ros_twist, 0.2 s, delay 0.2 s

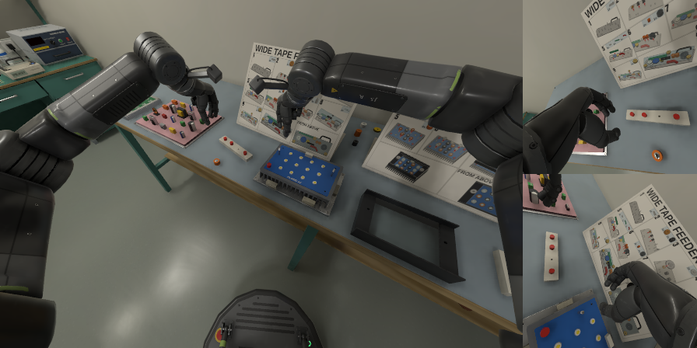R 608 -29 123, -3 -2 -100, 98 19 -3, 31, tips 15 23 124, 23 70 125, 6 70 126, -10 40 66, -21 39 59. L 637 210 135, 1 1 -100, -99 12 -1, 31, tips 15 -24 124, 23 -70 126, 6 -70 125, -10 -40 66, -21 -39 59. Base. Head 4 42. Camera 151 7 451, 63 5 -77, 7 -100 -1

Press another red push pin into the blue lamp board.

right_twist: {linear: {x: -0.017, y: 0.202, z: -0.069}, angular: {x: 0.04, y: -0.06, z: 0.25}}
right_gripper: {position: 0.031}
right_thumb: {thumb_x: 0.000, thumb_y: 0.000, thumb_z: 0.000}
right_index: {index_x: 0.000, index_y: 0.000, index_z: 0.000}
right_middle: {middle_x: 0.000, middle_y: 0.000, middle_z: 0.000}
right_ring: {ring_x: 0.000, ring_y: 0.000, ring_z: 0.000}
right_little: {little_x: 0.000, little_y: 0.000, little_z: 0.000}
left_twist: {linear: {x: 0.024, y: 0.037, z: 0.004}, angular: {x: 0.00, y: 0.00, z: 0.00}}
left_gripper: {position: 0.031}
left_thumb: {thumb_x: 0.000, thumb_y: 0.000, thumb_z: 0.000}
left_index: {index_x: 0.000, index_y: 0.000, index_z: 0.000}
left_middle: {middle_x: 0.000, middle_y: 0.000, middle_z: 0.000}
left_ring: {ring_x: 0.000, ring_y: 0.000, ring_z: 0.000}
left_little: {little_x: 0.000, little_y: 0.000, little_z: 0.000}
cmd_vel: {linear: {x: 0.000, y: 0.000}, angular: {z: 0.00}}
head: {pan: 0.00, tilt: 0.00}
